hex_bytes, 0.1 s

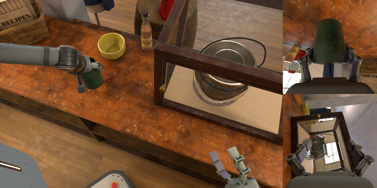R 195 658 144, -39 -19 90, 18 -98 -12, 106. L -250 753 491, 3 92 39, -98 10 -16, 81. Camera 878, -5 89 45, 100 5 0

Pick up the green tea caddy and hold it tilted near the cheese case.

8217F78367ED83A7860018B1712790894887840549
